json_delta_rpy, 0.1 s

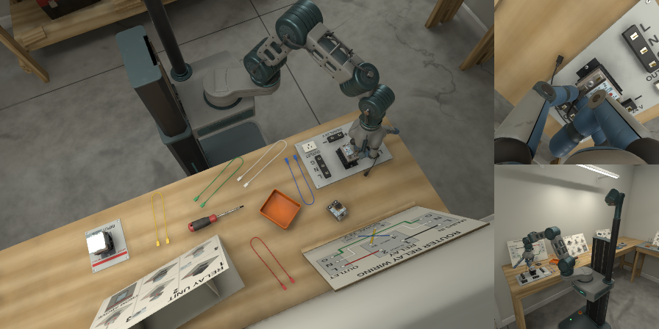R 398 -442 960, 4 -12 -99, -5 99 -12, 2, tips 0 -10 158, -24 0 99, 0 11 156, -126 0 136. Base. Camera -63 -754 1996, 8 38 -92, 92 -38 -7

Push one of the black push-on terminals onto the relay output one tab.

{"arm": {"position": {"x": 0.4, "y": 0.0, "z": 0.1}, "grip": 0.00}}
